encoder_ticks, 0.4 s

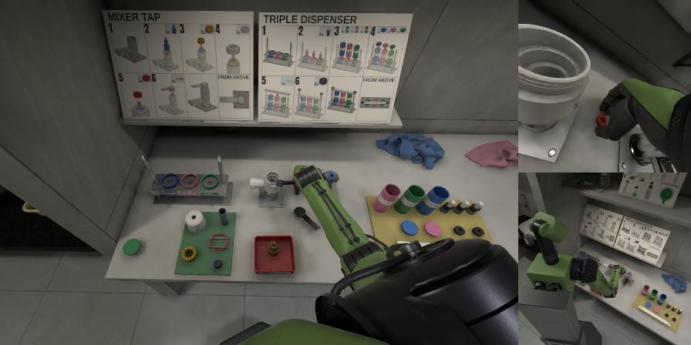R joints 10 21 71 -50 35, 524 -377 14, 0 0 -100, 83 -55 0, 30, tips 15 24 124, 23 69 125, 6 69 125, -10 40 66. Torso joints 880. Base. Head -25 53. Camera 117 -31 787, 55 -25 -80, -42 -91 0
2163,2283,2855,1476,2451,30,15,24,124,23,69,125,6,69,125,-10,40,66,880,0,0,2048,1764,2650

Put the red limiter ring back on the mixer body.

2164,2283,2851,1479,2451,13,15,36,124,23,58,125,6,58,125,-10,40,66,880,0,0,2048,1764,2650
